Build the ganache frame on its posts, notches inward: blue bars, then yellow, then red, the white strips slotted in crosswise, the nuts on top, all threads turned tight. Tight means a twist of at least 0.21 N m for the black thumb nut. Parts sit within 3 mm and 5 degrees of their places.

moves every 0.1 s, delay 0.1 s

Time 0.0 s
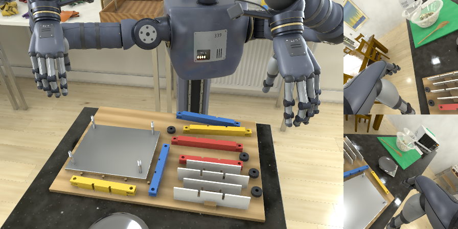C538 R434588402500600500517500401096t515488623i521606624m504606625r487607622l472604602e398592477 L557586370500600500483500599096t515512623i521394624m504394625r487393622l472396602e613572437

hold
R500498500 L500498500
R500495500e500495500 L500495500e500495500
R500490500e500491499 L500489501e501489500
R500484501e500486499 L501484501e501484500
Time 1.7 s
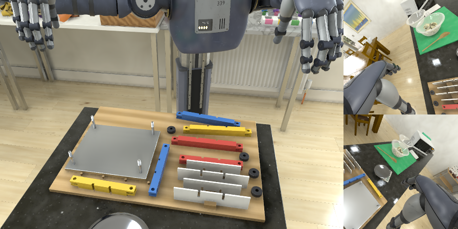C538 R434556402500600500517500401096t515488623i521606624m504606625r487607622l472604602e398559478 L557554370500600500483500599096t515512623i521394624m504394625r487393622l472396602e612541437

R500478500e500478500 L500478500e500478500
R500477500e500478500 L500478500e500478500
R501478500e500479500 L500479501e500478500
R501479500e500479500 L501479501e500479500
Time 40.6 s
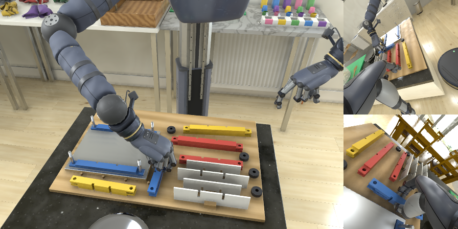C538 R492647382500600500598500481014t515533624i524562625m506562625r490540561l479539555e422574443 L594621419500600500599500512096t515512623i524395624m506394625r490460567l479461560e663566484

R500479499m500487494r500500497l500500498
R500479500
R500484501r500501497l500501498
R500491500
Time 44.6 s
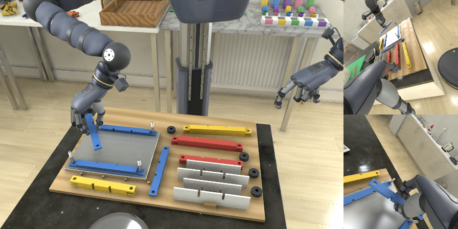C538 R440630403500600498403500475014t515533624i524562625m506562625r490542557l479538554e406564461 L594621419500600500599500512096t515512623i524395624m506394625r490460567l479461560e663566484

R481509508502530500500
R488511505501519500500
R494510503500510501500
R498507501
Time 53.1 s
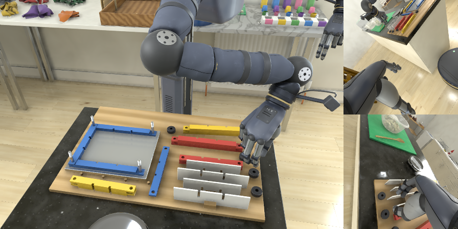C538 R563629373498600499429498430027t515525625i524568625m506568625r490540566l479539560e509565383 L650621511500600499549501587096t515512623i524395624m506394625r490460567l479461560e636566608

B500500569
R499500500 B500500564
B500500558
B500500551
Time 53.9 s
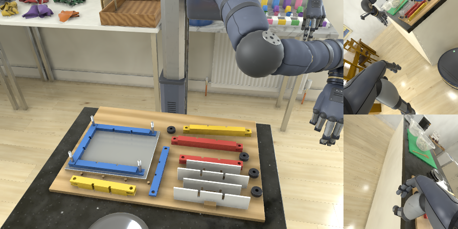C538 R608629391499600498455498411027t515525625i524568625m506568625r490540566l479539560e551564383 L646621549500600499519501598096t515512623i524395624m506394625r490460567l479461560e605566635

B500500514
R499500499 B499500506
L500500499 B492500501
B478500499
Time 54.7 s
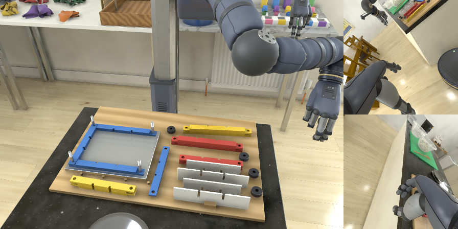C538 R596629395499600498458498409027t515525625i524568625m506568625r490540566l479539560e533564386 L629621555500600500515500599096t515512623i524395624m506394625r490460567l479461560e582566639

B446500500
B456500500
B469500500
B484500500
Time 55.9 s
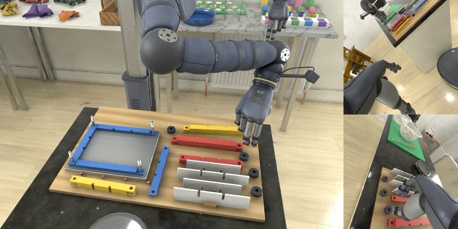C538 R550629386499600498444498417027t515525625i524568625m506568625r490540566l479539560e487564386 L608621538500600500532500595096t515512623i524395624m506394625r490460567l479461560e583566625

R500501500500501500500 B500500426
B500500422
L498499499 B500500420
B500500419
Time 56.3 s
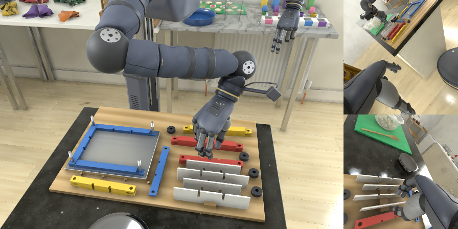C538 R518629377498600499427498432027t515525625i524568625m506568625r490540566l479539560e456564390 L609621512500600500552500585096t515512623i524395624m506394625r490460567l479461560e603566602

B500500420
B500500422
B500500426
B500500431
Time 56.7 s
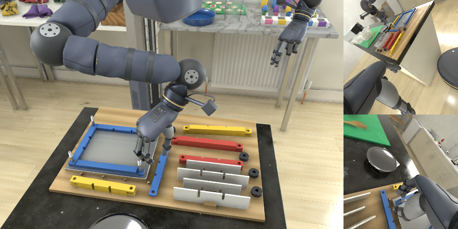C538 R482629374498600499413498451027t515525625i524568625m506568625r490540566l479539560e426564402 L602621484500600500571500571096t515512623i524395624m506394625r490460567l479461560e618566574

B500500438
B500500446
R501499501 L501500501 B500500455
B500500465
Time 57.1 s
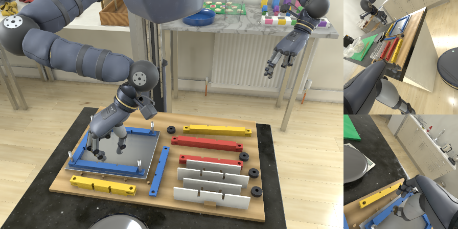C538 R456629378498600499406498467027t515525625i524568625m506568625r490540566l479539560e406564414 L593621465500600500582500557096t515512623i524395624m506394625r490460567l479461560e624566552

R502499500 B500500475
L501500501 B500500486
R502500500500499500500 L501500502
hold
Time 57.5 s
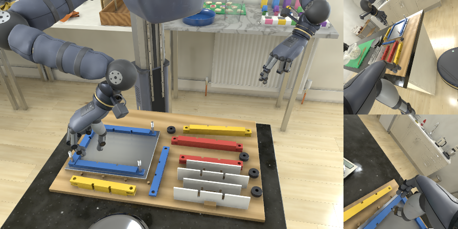C538 R447629380498600500404498473027t515525625i524568625m506568625r490540566l479539560e401564419 L589621458500600500586500552096t515512623i524395624m506394625r490460567l479461560e626566545

hold
hold
hold
hold
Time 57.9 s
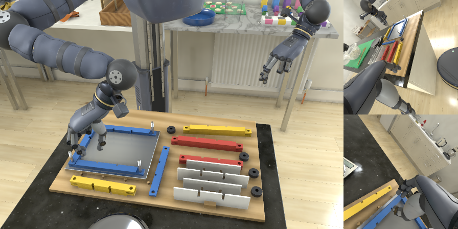C538 R447629381498600499404498473027t515525625i524568625m506568625r490540566l479539560e401564418 L590621459500600500585500552096t515512623i524395624m506394625r490460567l479461560e626566546

R503500500500495500500
R507500501500488500500
R513500501500478500500
R518499501500469500500
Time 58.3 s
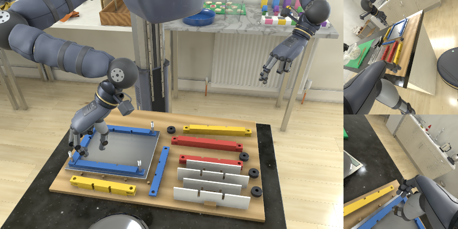C538 R450629380498600499410498456027t515525625i524568625m506568625r490540566l479539560e401564419 L590621459500600500585500552096t515512623i524395624m506394625r490460567l479461560e626566546

R522499502500461500500
R525500502500456499500
R526500502500454499500
R526499501500453499500
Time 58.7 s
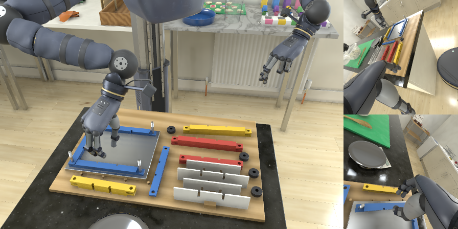C538 R461629381499600499452499412027t515525625i524568625m506568625r490540566l479539560e397559421 L590621459500600500585500552096t515512623i524395624m506394625r490460567l479461560e626566546

R527500501500453500500
R527500502500453500500
R527500502500453499500
R526499501500454499500
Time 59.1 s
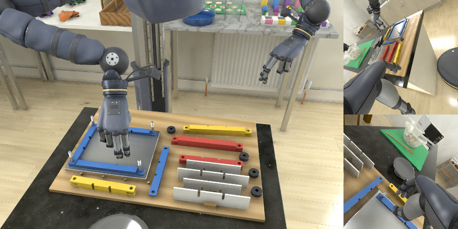C538 R472629382499600499520499402027t515525625i524568625m506568625r490540566l479539560e393554424 L590621459500600500585500552096t515512623i524395624m506394625r490460567l479461560e626566546

R526499501501455499500
R525500500501457499500
R523500500500460499500
R521500500500464499500
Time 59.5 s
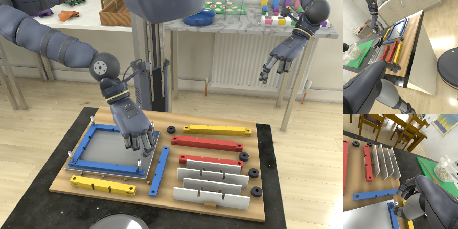C538 R483629382500600500574500433027t515525625i524568625m506568625r490540566l479539560e393553423 L590621459500600500585500552096t515512623i524395624m506394625r490460567l479461560e626566546

R519502500500467500500
R518509500500469500500
R515516500500473500500e516513488
R510523500500481499500e515512490
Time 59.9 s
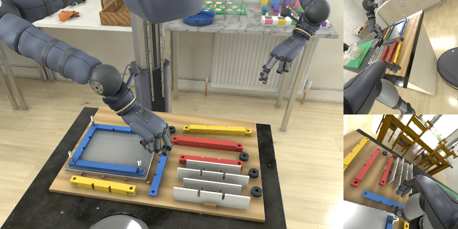C538 R490633382500600500596501472027t515525625i524568625m506568625r490540566l479539560e399558418 L590621459500600500585500552096t515512623i524395624m506394625r490460567l479461560e626566546

R506524500499490499500
R502520501500496500500
R500513501
R499506500
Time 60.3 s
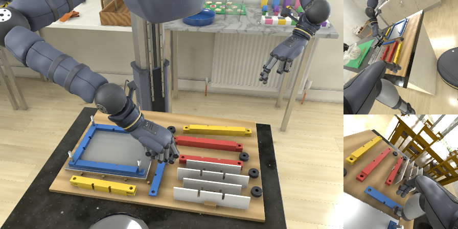C538 R492641382500600500598500481027t515525625i524568625m506568625r490540566l479539559e403562417 L590621459500600500585500552096t515512623i524395624m506394625r490460567l479461560e626566546

hold
hold
R500500500
R500503500
R500507500
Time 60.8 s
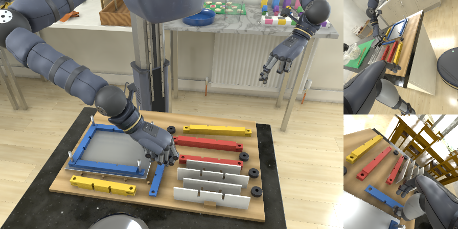C538 R492642382500600500598500481027t515525625i524568625m506568625r490540566l479539560e403563417 L590621459500600500585500552096t515512623i524395624m506394625r490460567l479461560e626566546

R501512501
R501515501499500500500
R501516500
R500514500
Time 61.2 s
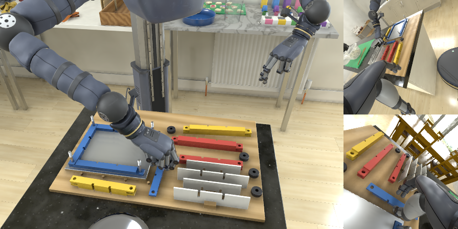C538 R492648382500600500598500481027t515525625i524568625m506568625r490540566l479539560e404565416 L590621459500600500585500552096t515512623i524395624m506394625r490460567l479461560e626566546

R500510501
R500506500
hold
hold
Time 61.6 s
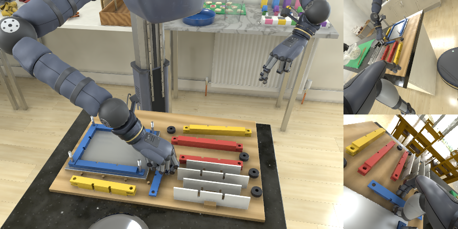C538 R492651382500600499598500481027t515525625i524568625m506568625r490540566l479539560e405567416 L590621459500600500585500552096t515512623i524395624m506394625r490460567l479461560e626566546

Rt500505500i500496500m500496500
Rt500506500i500495500m500495500
Ri500495500m500495500
Rt500507499i500495500m500495500
Rt500507499i500495500m500495500
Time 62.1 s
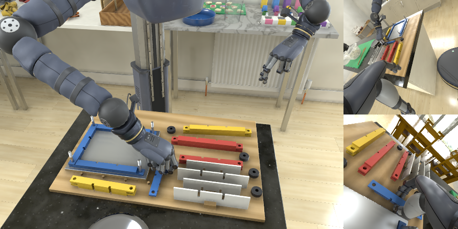C538 R492651382500600499598500481019t515528625i524563625m506563625r490540566l479539559e405567416 L590621459500600500585500552096t515512623i524395624m506394625r490460567l479461560e626566546

Rt500502499i500495500m500495500
Rt501508498i499497499m500498499
R500501500t502519494i498493497m500494496r500500498l500501498
Rt503530489i498489495m499490494r500500497l501500497
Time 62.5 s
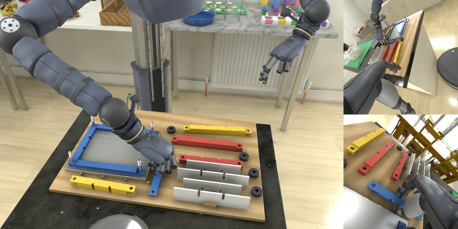C538 R492651382500600499598500481016t515529625i524560626m506560625r490540566l479539559e405567416 L590621459500600500585500552096t515512623i524395624m506394625r490460567l479461560e626566546

Rt503531488i498487495m499488494l501500497
Rr500500497l501501497
R501497500r500500497l501500498
R501493500l500500498
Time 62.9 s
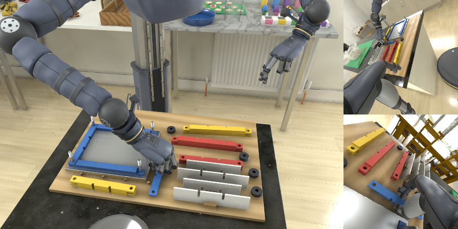C538 R492651382500600500598500481014t515531624i524560625m506561625r490540562l479540556e405567416 L590621459500600500585500552096t515512623i524395624m506394625r490460567l479461560e626566546

R500485499t504528489r500500497l500500498
R499479499
R499479500i498486495r500501497l500501498
R500484501
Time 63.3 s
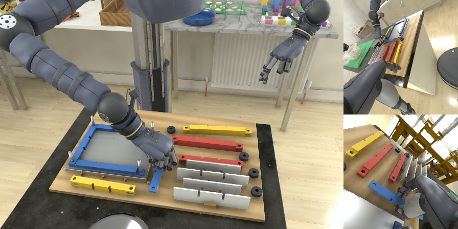C538 R492644382500600499598500481014t515531624i524560625m506561625r490540559l479540553e403564417 L590621459500600500585500552096t515512623i524395624m506394625r490460567l479461560e626566546

R500491500
Rr499501499l500501499
hold
hold
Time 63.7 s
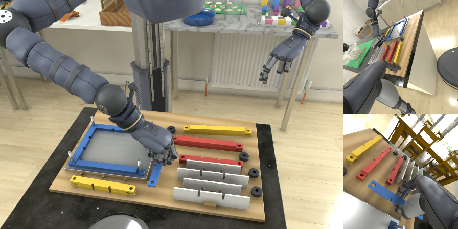C538 R492641382500600499598500481014t515531624i524560625m506561625r490541557l478541552e403563417 L590621459500600500585500552096t515512623i524395624m506394625r490460567l479461560e626566546

Rr500501499l501498502
hold
hold
Rl502498501
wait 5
R500494501
R500487501
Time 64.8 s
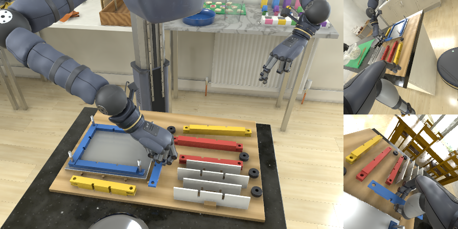C538 R492641382500600500598500481014t515531624i524560625m506561625r490542556l480538554e402562417 L590621459500600500585500552096t515512623i524395624m506394625r490460567l479461560e626566546

R497478504
R494473509
R488475519
R482482528501499500500
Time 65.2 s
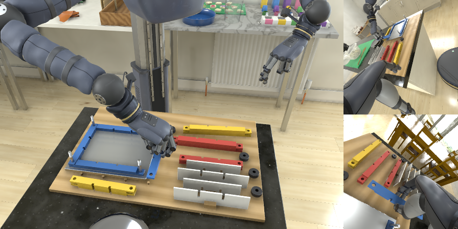C538 R491632385500600499598500481014t515531624i524560625m506561625r490542556l480538554e397556420 L590621459500600500585500552096t515512623i524395624m506394625r490460567l479461560e626566546

R480495531
R482507529501499500500
R488515520501499500500
R494516509
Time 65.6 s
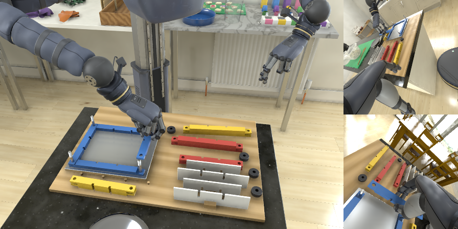C538 R483631397500600500598500482014t515531624i524560625m506561625r490542556l480538554e391550425 L590621459500600500585500552096t515512623i524395624m506394625r490460567l479461560e626566546

R498511503
R500506500
R500502500
hold
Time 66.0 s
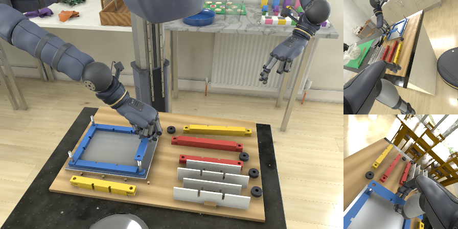C538 R482635398500600501598500483014t515531624i524560625m506561625r490542556l480538554e392551425 L590621459500600500585500552096t515512623i524395624m506394625r490460567l479461560e626566546

hold
R500500500
hold
R500502499
R500503499
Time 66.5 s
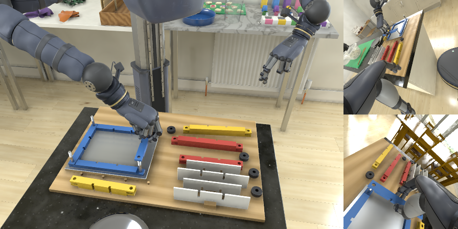C538 R482635398500600501598500483014t515531624i524560625m506561625r490542556l480538554e392551424 L590621459500600500585500552096t515512623i524395624m506394625r490460567l479461560e626566546

R500504500
R500503500
R500503500
R500503500
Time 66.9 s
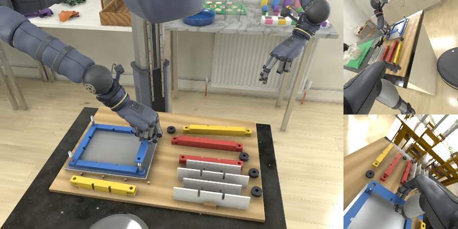C538 R482637398500600501598500483014t515531624i524560625m506561625r490542556l480538554e392552424 L590621459500600500585500552096t515512623i524395624m506394625r490460567l479461560e626566546

R500503500
R500501500
hold
hold
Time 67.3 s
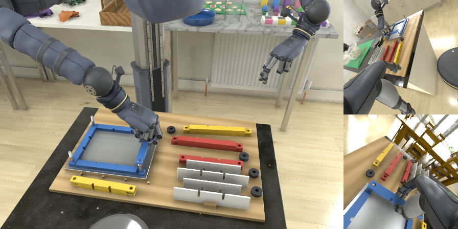C538 R482638398500600501598500483014t515531624i524560625m506561625r490542556l480538554e392552424 L590621459500600500585500552096t515512623i524395624m506394625r490460567l479461560e626566546

R500503500
R500507500
R501509501
R502507502
R501505501
